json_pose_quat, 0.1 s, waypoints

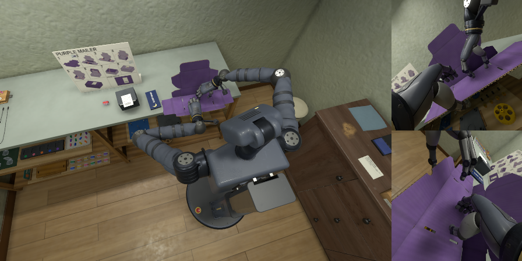R 579 -26 817, 9 1 -100, 7 100 1, 47, tips 15 23 123, 20 86 125, 4 84 125, -12 86 122, -28 88 109. L 488 64 858, 56 -7 -82, -82 10 -57, 71, tips 16 -4 125, 21 -90 125, 4 -90 125, -13 -90 121, -27 -88 109. Base. Camera -113 254 1810, 42 -14 -90, -27 -96 2
{"right": {"position": [0.579, -0.026, 0.817], "rotation": [0.046, 0.035, 0.998, 0.005], "gripper": 0.047, "thumb": [0.015, 0.023, 0.123], "index": [0.020, 0.086, 0.125], "middle": [0.004, 0.084, 0.125], "ring": [-0.012, 0.086, 0.122], "little": [-0.028, 0.088, 0.109]}, "left": {"position": [0.488, 0.064, 0.858], "rotation": [0.197, -0.634, 0.714, -0.222], "gripper": 0.071, "thumb": [0.016, -0.004, 0.125], "index": [0.021, -0.090, 0.125], "middle": [0.004, -0.090, 0.125], "ring": [-0.013, -0.090, 0.121], "little": [-0.027, -0.088, 0.109]}, "base": [0.000, 0.000, 0.000]}

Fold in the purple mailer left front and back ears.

{"right": {"position": [0.577, -0.031, 0.805], "rotation": [0.041, 0.032, 0.999, -0.009], "gripper": 0.069, "thumb": [0.015, 0.000, 0.124], "index": [0.021, 0.084, 0.125], "middle": [0.004, 0.085, 0.125], "ring": [-0.012, 0.087, 0.122]}, "left": {"position": [0.506, 0.063, 0.872], "rotation": [0.174, -0.641, 0.722, -0.195], "gripper": 0.058, "thumb": [0.015, -0.007, 0.124], "little": [-0.028, -0.091, 0.108]}, "base": [0.000, 0.000, 0.001]}
